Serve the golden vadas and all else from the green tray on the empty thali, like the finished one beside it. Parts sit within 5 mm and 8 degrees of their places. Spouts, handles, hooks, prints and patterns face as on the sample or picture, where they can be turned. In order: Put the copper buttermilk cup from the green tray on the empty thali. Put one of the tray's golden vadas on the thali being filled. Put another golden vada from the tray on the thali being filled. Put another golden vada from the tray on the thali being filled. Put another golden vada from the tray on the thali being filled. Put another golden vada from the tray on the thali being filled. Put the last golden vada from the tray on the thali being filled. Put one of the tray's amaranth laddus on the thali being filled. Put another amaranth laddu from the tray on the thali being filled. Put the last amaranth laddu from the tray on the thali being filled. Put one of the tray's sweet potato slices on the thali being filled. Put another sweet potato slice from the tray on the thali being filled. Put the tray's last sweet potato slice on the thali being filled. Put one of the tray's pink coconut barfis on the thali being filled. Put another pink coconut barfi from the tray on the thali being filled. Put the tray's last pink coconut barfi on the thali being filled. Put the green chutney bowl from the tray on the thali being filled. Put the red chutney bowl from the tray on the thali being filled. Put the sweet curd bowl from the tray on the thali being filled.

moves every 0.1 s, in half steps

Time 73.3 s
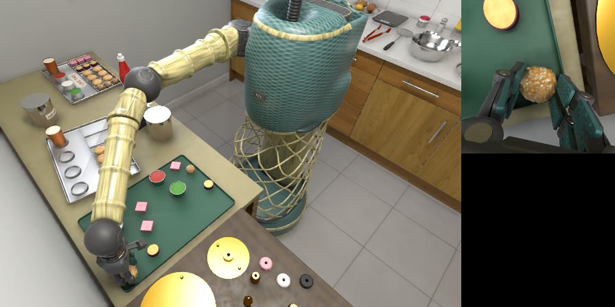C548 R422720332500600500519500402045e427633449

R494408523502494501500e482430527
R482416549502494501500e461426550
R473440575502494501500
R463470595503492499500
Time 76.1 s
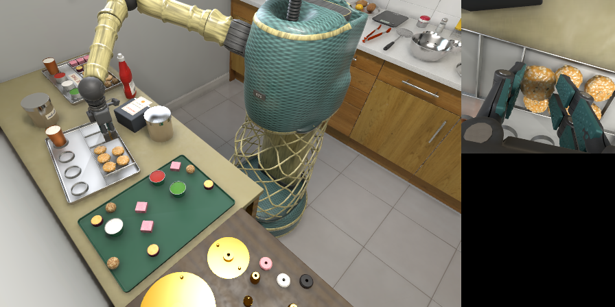C548 R371713473496600506556507417045e386615582

R500540506502496501500e495520496
R501518503
hold
R501498498
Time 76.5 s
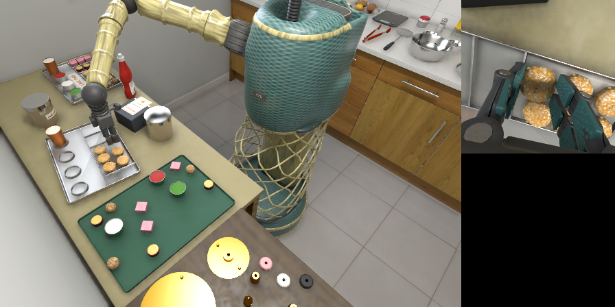C548 R370719474495600506557508418045e385617582

R501498496
hold
R503510499
R503524499
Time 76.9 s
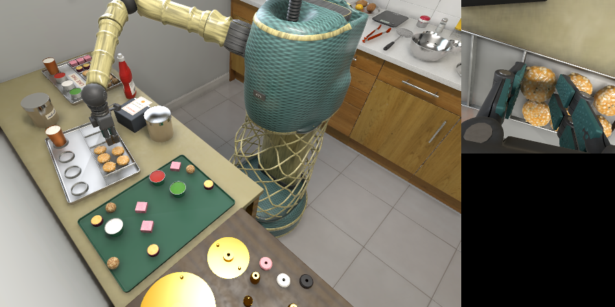C548 R370719474495600506557508418045e385617581

R501530498
R501524498500500500507
R501512498
R502502501
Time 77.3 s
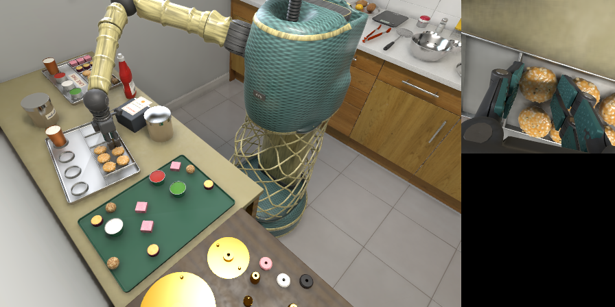C548 R370725473495600507557508418053e384619579

hold
hold
hold
hold
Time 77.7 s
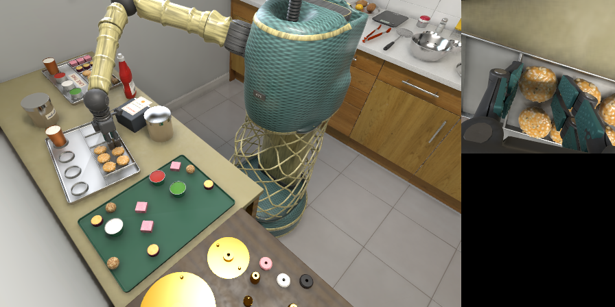C548 R370725474495600506557508418052e384619580

hold
R503500499
hold
hold
